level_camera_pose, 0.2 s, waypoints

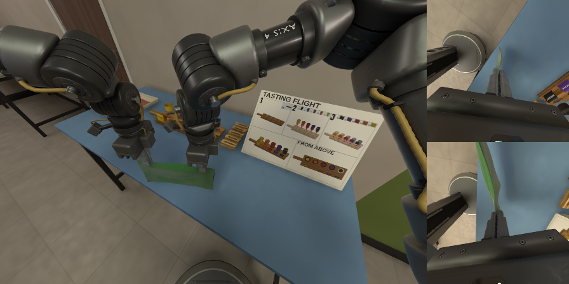R -31 349 262, 0 100 0, 13 0 99, 2. L -208 349 287, 0 100 0, 13 0 99, 2. Base. Head 0 43. Camera 1344, 0 68 73, 100 0 0
R492587315500600500513500599002 L448587322500600500513500599002 B500500500 E500500

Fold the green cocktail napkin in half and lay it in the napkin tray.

R492587315500600500513500599000 L448587322500600500513500599004 B500500572 E499500
